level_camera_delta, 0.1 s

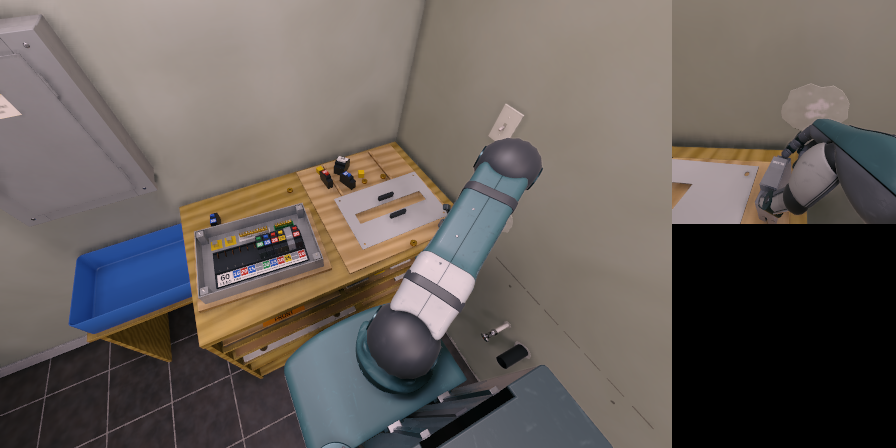R 441 803 607, -13 73 67, 98 0 18, 37, tips 15 11 125, 15 82 125, 6 43 74. Base. Head -24 54. Camera 870, 0 81 59, 100 0 0

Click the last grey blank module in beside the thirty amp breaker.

R500485500499499498496t500505500i500494500m500500499 B500500500 E500500
